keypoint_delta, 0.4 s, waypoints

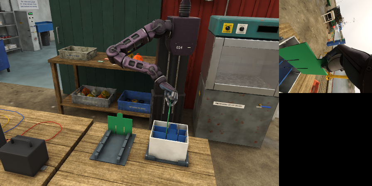R 176 461 850, -4 86 -51, 96 -11 -27, 0, tips 11 34 104, 21 42 106, 5 45 104, -9 33 52, -17 32 46. Base. Camera 1570, 2 43 90, 100 -4 0

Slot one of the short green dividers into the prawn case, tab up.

R501513500500500502500500502t508540472i492479488m498483489r500500500l500500500 B501500500
